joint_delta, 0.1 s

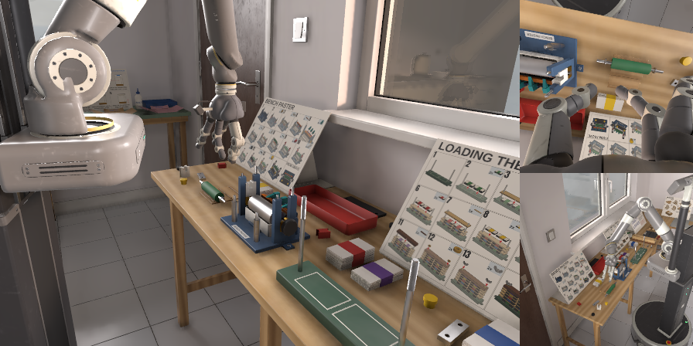R joints -19 34 34 117 -44 47 -52, 378 340 159, 0 -4 -100, -40 92 -4, 32, tips 0 -29 176, 30 121 160, 0 27 178, -30 124 157. Torso joints 754. Base. Camera 236 -723 463, 21 92 -32, 98 -22 2

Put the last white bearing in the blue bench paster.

R445537502465483501527501t500499500i500504496m500499500r500500500 B500500500
